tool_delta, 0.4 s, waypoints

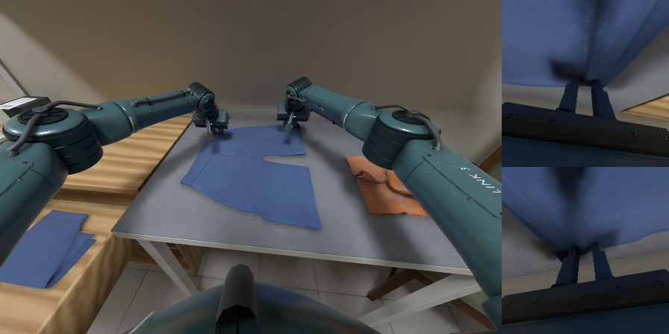R 155 348 654, 6 83 55, -99 1 10, 21. L -127 348 602, 5 83 56, -99 -1 11, 21. Base. Head -3 41. Camera 538, 0 66 75, 100 0 0

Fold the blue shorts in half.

R500504501500500500492 L501496502501500500493
